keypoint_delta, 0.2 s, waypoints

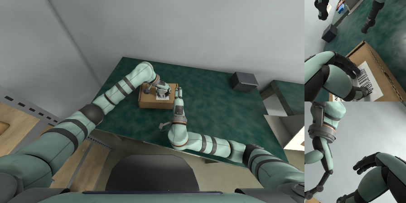R 119 410 304, 11 41 91, 5 -91 40, 62, tips 13 2 105, 18 77 105, 4 77 105. L 62 482 365, 0 100 1, -99 0 -13, 29, tips 12 -18 104, 18 -61 105, 3 -59 105. Base. Head 0 49. Camera 1346, 0 83 55, 100 0 0

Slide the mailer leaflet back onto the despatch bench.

R500501500500499501500499501t500500500i500500501m500500500 L499504490494499497503499498t500501500i500500500m500499501 B500500500
